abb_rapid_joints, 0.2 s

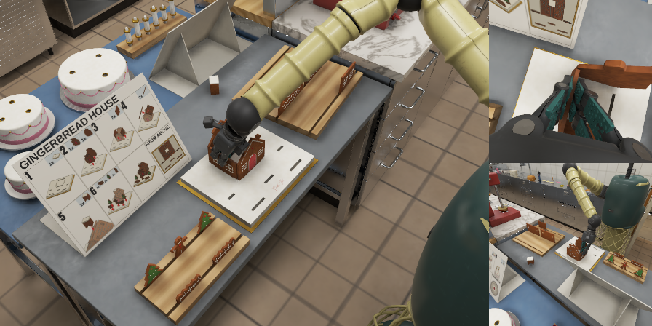R joints 118 7 55 99 -90 -52 -97, 768 145 85, 39 5 -92, 14 -99 1, 7. Torso joints 604. Camera 65 692 1082, 48 -44 -76, -68 -73 -1
MoveAbsJ [118.1,7.5,54.7,99.2,-90.2,-52.3,-97.5], vmax, fine, tool0;
g_MoveTo 7.0;
Set_torso [603.9];

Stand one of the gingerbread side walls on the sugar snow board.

MoveAbsJ [118.1,7.4,54.6,99.1,-90.2,-52.2,-97.6], vmax, fine, tool0;
g_MoveTo 24.1;
